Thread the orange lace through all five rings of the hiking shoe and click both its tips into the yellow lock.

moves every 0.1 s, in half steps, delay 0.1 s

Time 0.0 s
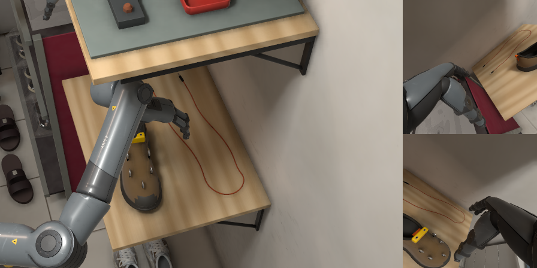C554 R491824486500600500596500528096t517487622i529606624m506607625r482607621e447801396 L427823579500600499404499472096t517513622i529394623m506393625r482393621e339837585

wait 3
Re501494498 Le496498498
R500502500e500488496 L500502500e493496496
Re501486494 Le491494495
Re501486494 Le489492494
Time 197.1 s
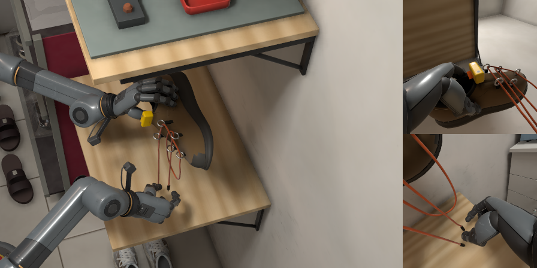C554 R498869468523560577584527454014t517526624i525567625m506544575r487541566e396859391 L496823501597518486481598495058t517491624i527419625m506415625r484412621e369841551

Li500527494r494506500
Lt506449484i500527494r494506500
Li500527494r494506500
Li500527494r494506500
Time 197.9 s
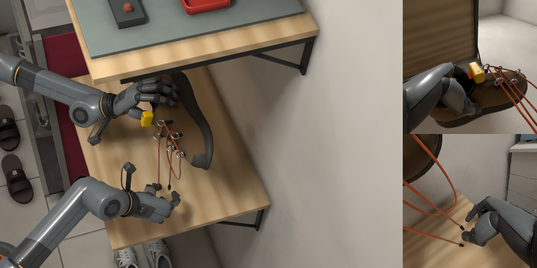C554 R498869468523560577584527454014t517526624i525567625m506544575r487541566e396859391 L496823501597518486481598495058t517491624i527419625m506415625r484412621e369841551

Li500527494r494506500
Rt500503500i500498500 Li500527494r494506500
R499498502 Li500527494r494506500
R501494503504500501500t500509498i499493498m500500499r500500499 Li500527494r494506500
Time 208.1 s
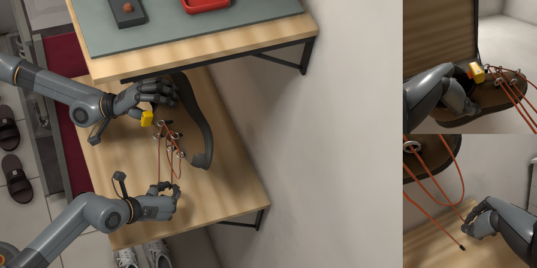C554 R499871472523554581595504470000t526540623i525560626m506545563r486542556e394858387 L496823501597518486481598495058t517491624i527419625m506415625r484412621e369841551

Rt501513495i499493499 Li500527494r494506500
Rt500511495i499492498 Li500527494r494506500
Li500527494r494506500
Li500527494r494506500
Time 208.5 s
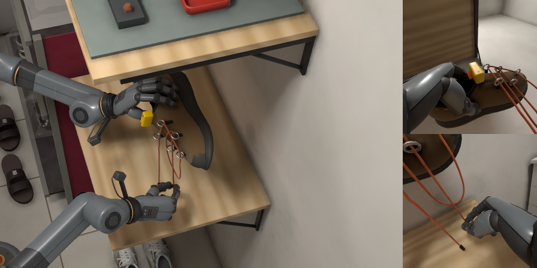C554 R499871472523554581595504470000t526545622i525562627m506545563r486542556e394858387 L496823501597518486481598495058t517491624i527419625m506415625r484412621e369841551

Li500527494r494506500
Rt500496501 Li500527494r494506500
Rt500494502 Li500527494r494506500
Rt501494502 Li500527494r494506500
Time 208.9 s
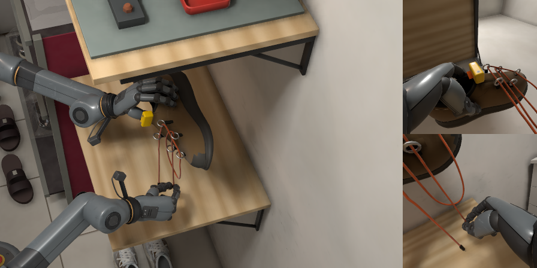C554 R499871472523554581595504470000t526542622i525561627m506545563r486542556e394858387 L496823501597518486481598495058t517491624i527419625m506415625r484412621e369841551

Rt501499500 Li500527494r494506500
Rt501505498 Li500527494r494506500
Rt501511496i500495499 Li500527494r494506500
Li500527494r494506500
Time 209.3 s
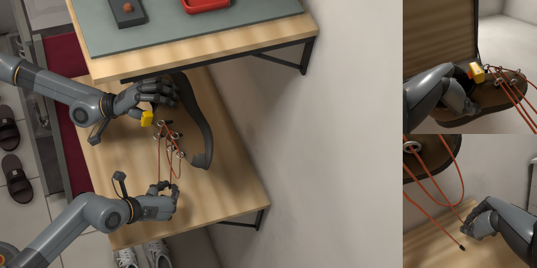C554 R499871472523554581595504470000t527537624i524557626m506545563r486542556e394858387 L496823501597518486481598495058t517491624i527419625m506415625r484412621e369841551

Li500527494r494506500
Rt499505499i500495498 Lt506449484i500527494r494506500
Rt498507499i500496498 Li500527494r494506500
Rt498510498 Li500527494r494506500
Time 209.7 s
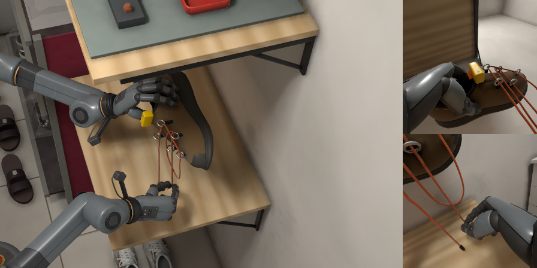C554 R499871472523554581595504470000t527540623i525559626m506545563r486542556e394858387 L496823501597518486481598495058t517491624i527419625m506415625r484412621e369841551

Rt498512496 Li500527494r494506500
Rt500513495 Li500527494r494506500
Rt501512494 Li500527494r494506500
Rt503510494 Li500527494r494506500
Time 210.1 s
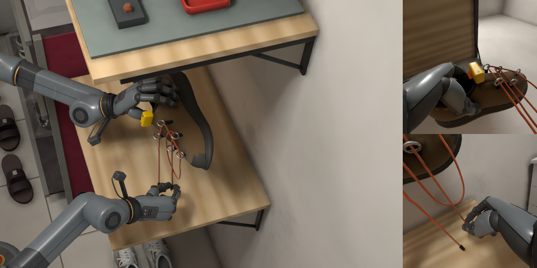C554 R499871472523554581595504470000t524545622i525563627m506545563r486542556e394858387 L496823501597518486481598495058t517491624i527419625m506415625r484412621e369841551

Li500527494r494506500
Li500527494r494506500
Li500527494r494506500
Li500527494r494506500
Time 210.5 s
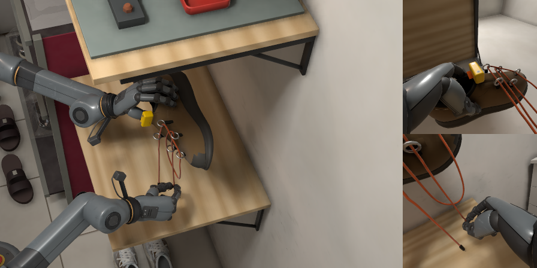C554 R499871472523554581595504470000t527546620i525564627m506545563r486542556e394858387 L496823501597518486481598495058t517491624i527419625m506415625r484412621e369841551

Li500527494r494506500
Li500527494r494506500
Rt499495503i499495498 Li500527494r494506500
Rt499492504i499486495 Li500527494r494506500
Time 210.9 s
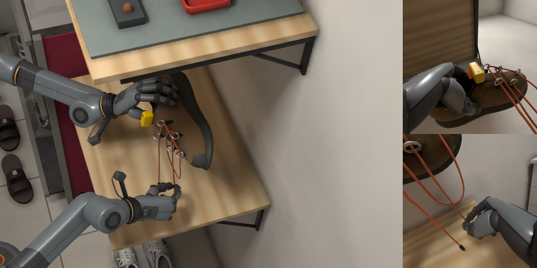C554 R499871472523554581595504470000t527545621i525564627m506545563r486542556e394858387 L496823501597518486481598495058t517491624i527419625m506415625r484412621e369841551

Rt499490505 Li500527494r494506500
Lt507449484i500527494r494506500
Rt500503500i499493497 Li500527494r494506500
Rt501509497i500496498 Li500527494r494506500
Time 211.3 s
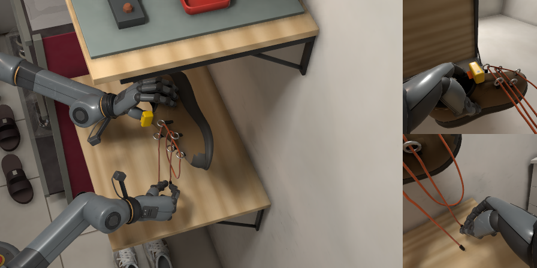C554 R499871472523554581595504470000t526536626i524551622m506545563r486542556e394858387 L496823501597518486481598495058t518491624i527419625m506415625r484412621e369841551

Ri500497499 Li500527494r494506500
Rt501506497 Li500527494r494506500
Li500527494r494506500
Li500527494r494506500
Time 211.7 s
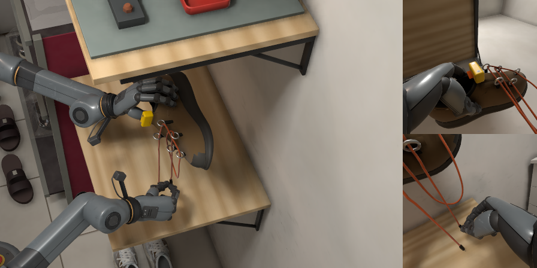C554 R499871472523554581595504470000t526538624i524551622m506545563r486542556e394858387 L496823501597518486481598495058t518491624i527419625m506415625r484412621e369841551

Rt500505498 Li500527494r494506500
Li500527494r494506500
Lt505449484i500527494r494506500
Li500527494r494506500
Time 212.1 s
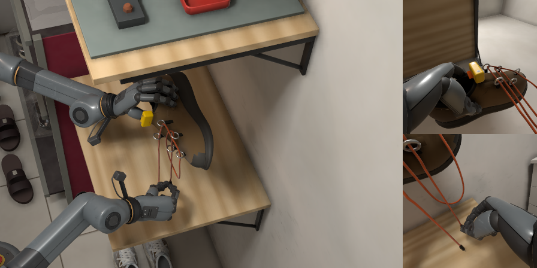C554 R499871472523554581595504470000t526538624i524550622m506545563r486542556e394858387 L496823501597518486481598495058t518491624i527419625m506415625r484412621e369841551

Li500527494r494506500
Li500527494r494506500
Li500527494r494506500
Li500527494r494506500
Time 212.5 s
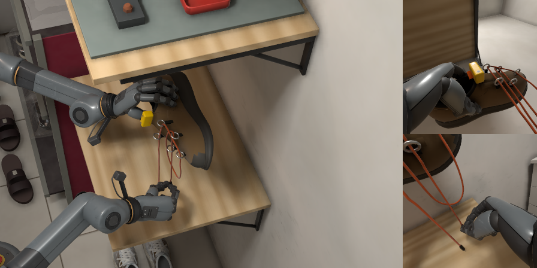C554 R499871472523554581595504470000t526538624i524550622m506545563r486542556e394858387 L496823501597518486481598495058t517491624i527419625m506415625r484412621e369841551

Li500527494r494506500
Li500527494r494506500
Li500527494r494506500
Ri500498499 Li500527494r494506500
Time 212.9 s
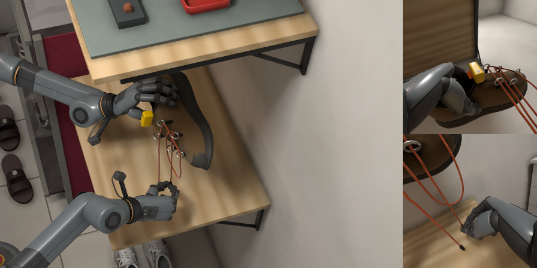C554 R499871472523554581595504470000t526538624i524550622m506545563r486542556e394858387 L496823501597518486481598495058t517491624i527419625m506415625r484412621e369841551

Rt500499500i501506502m500499504 Li500527494r494506500
Rt497483503i501517505m500498522r500499502 Li500527494r494506500
Rt495472503i504541505m500515549r500499505 Li500527494r494506500
Rt492459500i504546501m500547556r500497507 Li500527494r494506500
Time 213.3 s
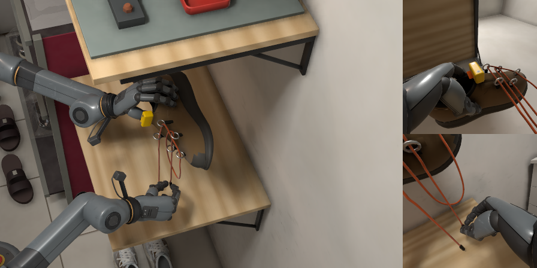C554 R499871472523554581595504470014t524525626i525568627m506542585r487542558e394858387 L496823501597518486481598495058t517491624i527419625m506415625r484412621e369841551

Rt494466497i503530499m500564540r500498507 Li500527494r494506500
Rt496474495i502519496m500551515r500500506 Li500527494r494506500
Ri501509497r500501504 Li500527494r494506500
Li500527494r494506500
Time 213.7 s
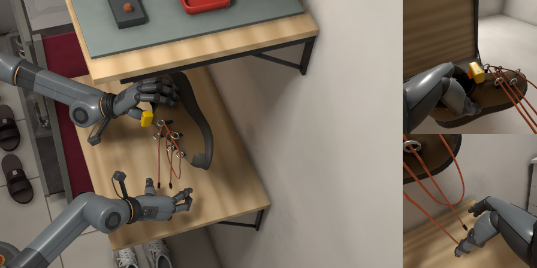C554 R499871472523554581595504470096t518489623i529603625m506605625r487540566e394858387 L496823501597518486481598495058t517491624i527419625m506415625r484412621e369841551

Rm500502499 Li500527494r494506500
Li500527494r494506500
Rt500504501i500497500m500496499 Li500527494r494506500
R498498499503500499500t500510502i499491500m500490500 Li500527494r494506500
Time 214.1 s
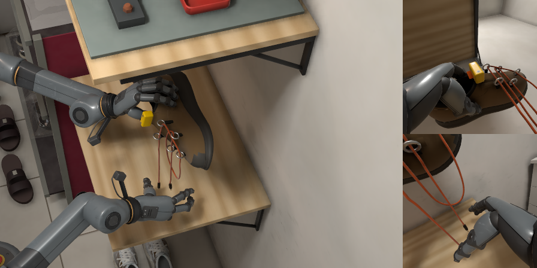C554 R499871472523554581595504470096t517488622i529602625m506606624r487541567e394858387 L496823501597518486481598495058t517491624i527419625m506415625r484412621e369841551

R498498499507500497500t499511501i499490500m500488500 Li500527494r494506500
R499500497511498498500t499512501i499492499m500487501 Li500527494r494506500
R498500496515498495500t500512500i499492499m500488500 Li500527494r494506500
R499500494516500494500t500512500i499489500m500488500 Li500527494r494506500
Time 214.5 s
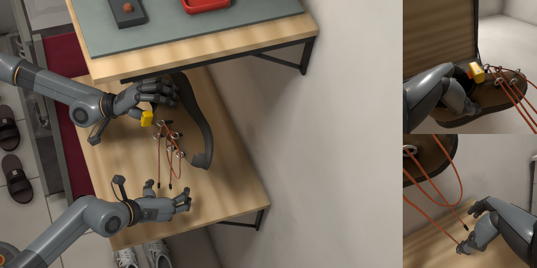C554 R499870472523547585596505471072t517502624i528590625m506591625r487541567e392859387 L496823501597518486481598495058t517491624i527419625m506415625r484412621e369841551

R497500493516500494500t500512500i499488500m500488500 Li500527494r494506500
R497498493517498492500t500511500i499488500m500488500 Li500527494r494506500
R498500496519498493500t500511500i499488500m500488500 Li500527494r494506500
R499502494518500495500t500509500i499488500m500488500 Li500527494r494506500
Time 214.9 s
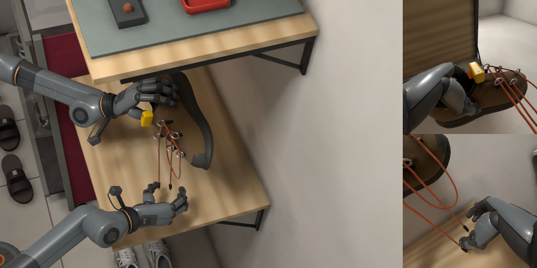C554 R499870471525535590596503473044t517516624i526576625m506576625r487541567e388860387 L496823501597518486481598495058t517491624i527419625m506415625r484412621e369841551

R499498494516500494500t500509500i499494500m500495500 Li500527494r494506500
R499498494517500492500t500508500i500495500m500495500 Li500527494r494506500
R498500496519500493500t500504499i500496499m500496499r500500499 Li500527494r494506500
R498502496519498493500t500499500i500498500m500498500r500499500 Li500527494r494506500
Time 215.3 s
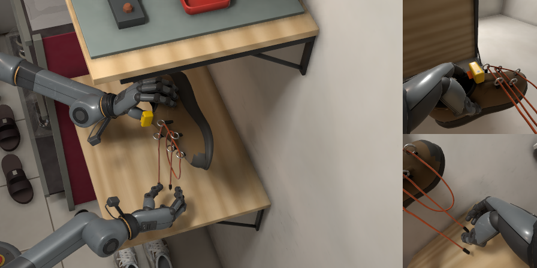C554 R499870470526522594596502473026t517525624i525567625m506568625r487541567e385861389 L496823501597518486481598495058t517491624i527419625m506415625r484412621e369841551

R499500494516498494500t500502500i500498500m500499500 Li500527494r494506500
R499500494516500494500t501512498i500495499m500495499r500500498 Li500527494r494506500
R498500496518500495500t500503500i500501500m500499500r500501500 Li500527494r494506500
R498500496516498494500m500501500 Li500527494r494506500
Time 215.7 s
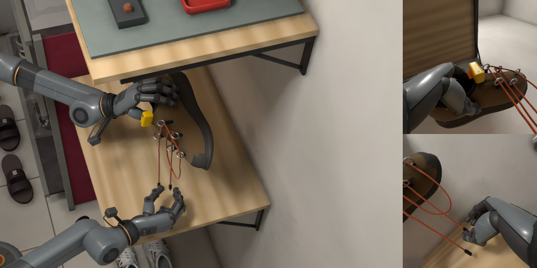C554 R499870469526508596597501474016t517531623i525564624m506564624r487540565e384862390 L496823501597518486481598495058t517491624i527419625m506415625r484412621e369841551

R498500496513498494500r500500501 Li500527494r494506500
R499498497509500497500 Li500527494r494506500
R498498499506500499500 Li500527494r494506500
R498498499t500499500 Li500527494r494506500
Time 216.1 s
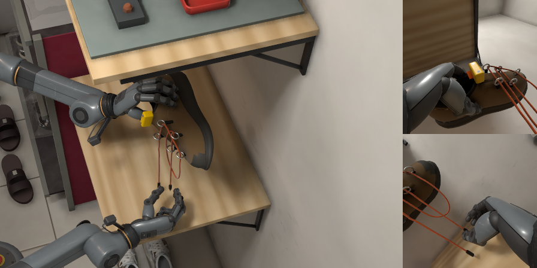C554 R499870468525500597597500475024t517527624i525567625m506567624r487541567e384862390 L496823501597518486481598495058t517491624i527419625m506415625r484412621e369841551

Li500527494r494506500
Li500527494r494506500
Li500527494r494506500
Li500527494r494506500
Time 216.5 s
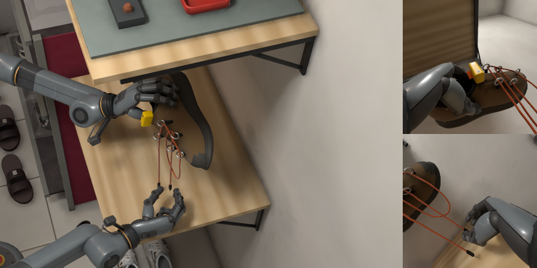C554 R499870468525500597597500475024t517527623i525567625m506567624r487540567e384862390 L496823501597518486481598495058t517491624i527419625m506415625r484412621e369841551

Rt500503500i500497500m500497500 Li500527494r494506500
R498500503503500499500t500504499i500498499m500498499 Li500527494r494506500
R500504507506500499500t501513497i500494498m500494498r500500498 Li500527494r494506500
R501506513506500499500t500502500i500499500m500499500r500499500 Li500527494r494506500
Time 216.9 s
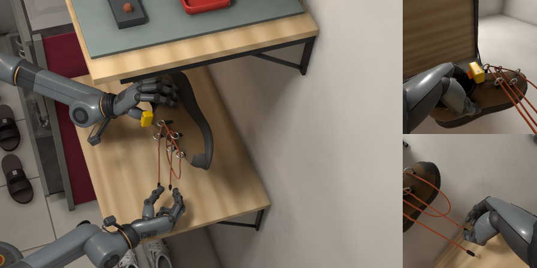C554 R499870469525498597597500475017t517531623i525564624m506564624r487540566e384862391 L496823501597518486481598495058t517491624i527419625m506415625r484412621e369841551

R502506516504500501500t501509498i500495499m500495499r500500499 Li500527494r494506500
R502504516504500501500t500495501i500502501m500501501r500500501 Li500527494r494506500
R500502514t500495501i500501501m500501501 Li500527494r494506500
R500500512 Li500527494r494506500
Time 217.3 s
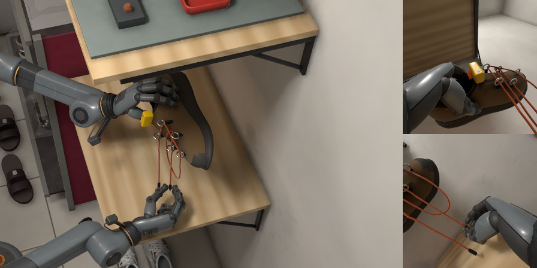C554 R499871472525495597597501475014t517533622i525563624m506563624r487540566e385862394 L496823501597518486481598495058t517491624i527419625m506415625r484412621e369841551

R500500507 Li500527494r494506500
Li500527494r494506500
Li500527494r494506500
Li500527494r494506500
Li500527494r494506500
Rt500502500i500496500m500497500 Li500527494r494506500
Rt500504500i499494500m500495500 Li500527494r494506500
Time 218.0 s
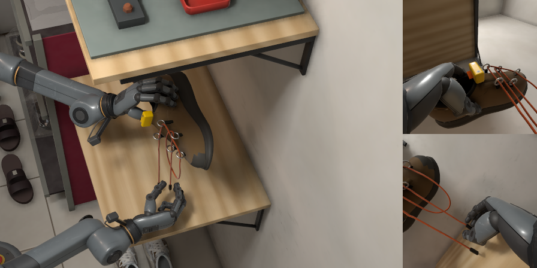C554 R500871473525496597597501475018t517529623i525564625m506564625r487540566e385863395 L496823501597518486481598495058t517491624i527419625m506415625r484412621e369841551

Rm500495500 Li500527494r494506500
Rt500504500i499494500m500495500 Li500527494r494506500
Rt500504500i499494500m500495500 Li500527494r494506500
Ri499494500m500495500 Li500527494r494506500
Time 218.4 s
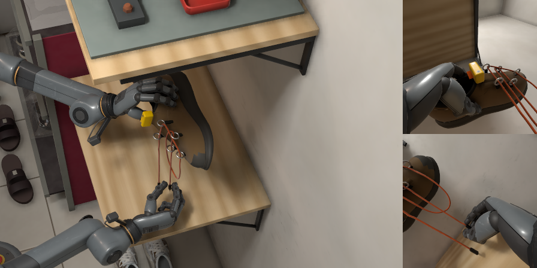C554 R500871473525496597597501475008t517534623i524557625m506558625r487540566e385863395 L496823501597518486481598495058t517491624i527419625m506415625r484412621e369841551

Rt500502500i500495499m500495500 Li500527494r494506500
Rt500505498i500495498m500498498 Li500527494r494506500
Rt502516494i499491496m500494496r500500498 Li500527494r494506500
Rt503527489i499485494m500488493r500500497 Li500527494r494506500
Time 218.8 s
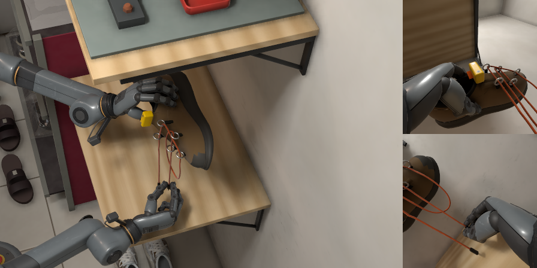C554 R500871473525496597597501475004t517534623i524554625m506555625r487540566e385863395 L496823501597518486481598495058t517491624i527419625m506415625r484412621e369841551

Rt504529488i499483493m500486493 Li500527494r494506500
Rr500500497 Li500527494r494506500
Rr500500497 Li500527494r494506500
Li500527494r494506500
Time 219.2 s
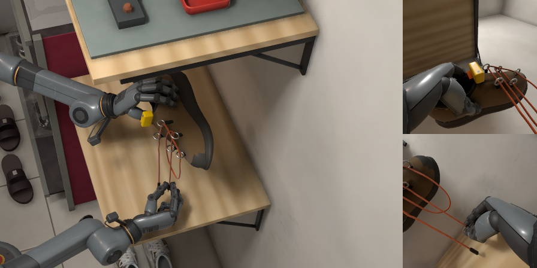C554 R500871473525496597597501475001t517537623i524554625m506554624r487540563e385863395 L496823501597518486481598495058t517491624i527419625m506415625r484412621e369841551

Rr500500497 Li500527494r494506500
R498498499 Li500527494r494506500
R495492497501500498500 L497496498i500527494r494506500
R489482491503500495500r500501498 L497494498499498497500i500527494r494506500
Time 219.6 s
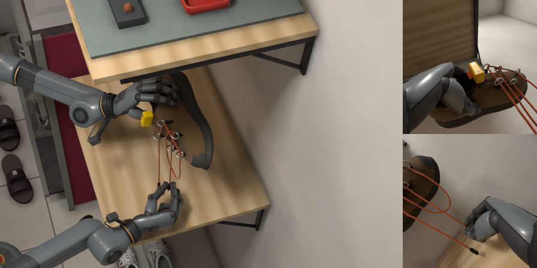C554 R499871473525495597597501475001t517537623i524554625m506554624r487540559e385863395 L496823501597518486481598495058t517491624i527419625m506415625r484412621e369841551

R480468480504498491500 L494492498499494497500i500527494r494506500
R473454472504496486500 L492488497500492500500i500527494r494506500
R464442464507494483500r500501498 L491486496500492500500i500527494r494506500
R456430457509494479500 L489486495498492499500i500527494r494506500
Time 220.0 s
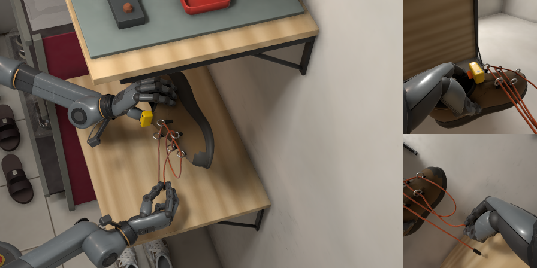C554 R495863468522491597597494477001t517537623i524554625m506554624r487541558e381861387 L495822500598518490481598495058t517491624i527419625m506415625r484412621e368844548

R454424453510494478500 L489484495498490499500i500527494r494506500
R455422456511494476500 L491484496498488499500i500527494r494506500
R458426463510492473500 L491484496499490497500i500527494r494506500
R464432471511492472500e493490474 L492488497501492498500i500527494r494506500
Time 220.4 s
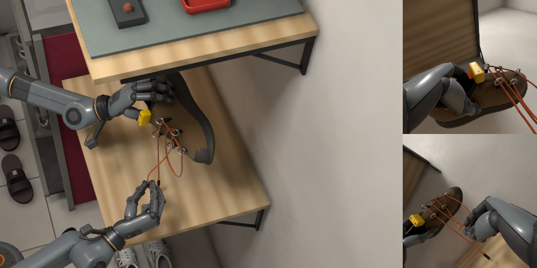C554 R485847459516481597596479481001t517537623i524554625m506554624r486542556e376858377 L493819500598518497482598493058t517491624i527419625m506415625r484412621e366848543

R472438484513492470500e505494489 L494490498500492500500i500527494r494506500
R479444496513490470500e517496497 L494490498498494499500i500527494r494506500
R484448502512490467500e529498503 L494490498498494499500i500527494r494506500
R487452508513490466500 L495492497i500527494r494506500
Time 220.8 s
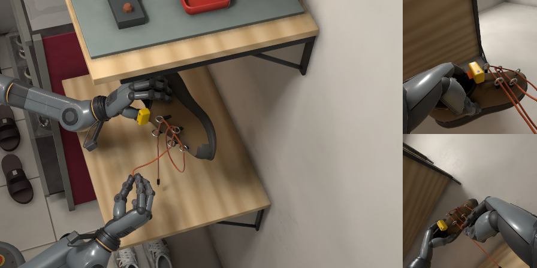C554 R478833456503472596590459485001t517537623i524554625m506554624r486542556e379857375 L492818500598518502482598492058t517491624i527419625m506415625r484412621e365850540

R488454511513490466500 L495492497499496497500i500527494r494506500
R490454512513490466500 L496492499499496497500i500527494r494506500
R490456515512492467500 L496494499i500527494r494506500
R489456517512492467500 L495494497500498500500i500527494r494506500
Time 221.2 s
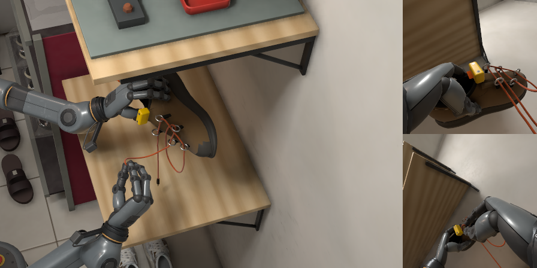C554 R476823458488464592578438486001t517537623i524554625m506554624r486542556e388857379 L492817500598518505482598491058t517491624i527419625m506415625r484412621e365851538

R490456519512490467500 L495494497500496500500i500527494r494506500
R493460524512490467500 Li500527494r494506500
R495464530512490467500 L497496501t506449484i500527494r494506500
R497466534512490467500 Li500527494r494506500
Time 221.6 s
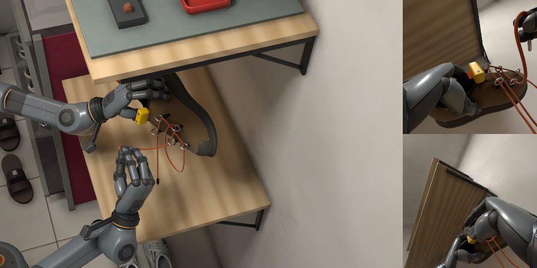C554 R473814463472461588561422485001t517537623i524554625m506554624r486542556e400855385 L491816499598519507482598491058t517491624i527419625m506415625r484412621e365852537

R497468537512490467500 Li500527494r494506500
R497472537511492472500 Li500527494r494506500
R497476534508494477500 L498496499i500527494r494506500
R496480531505496482500 Li500527494r494506500
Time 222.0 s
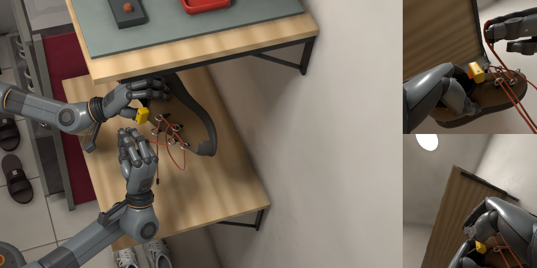C554 R473808471458461582544412481001t517537623i524554625m506554624r486542556e412852395 L491816499598519507482598491058t517491624i527419625m506415625r484412621e365852537

R497486527503498488500 Li500527494r494506500
R496492521502498494500 Li500527494r494506500
R496496514 Li500527494r494506500
R497498508 Li500527494r494506500
